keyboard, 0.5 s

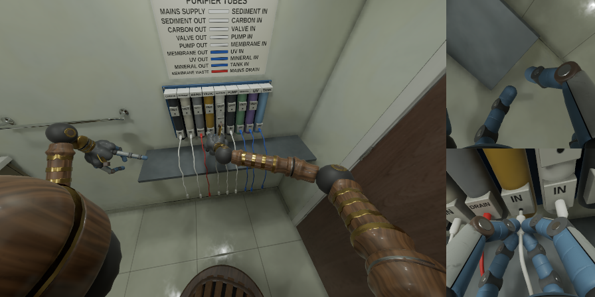R -67 593 702, -26 40 88, 56 81 -20, 8, tips 0 -14 179, 15 1 179, 0 13 179, -13 0 179. L -531 608 511, 21 94 28, 7 27 -96, 24, tips 0 22 179, 146 0 158, 0 -22 179, -146 0 157. Base. Head 15 44. Camera 1586, 0 70 72, 100 0 0

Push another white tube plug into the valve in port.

R> a1 w10 x8
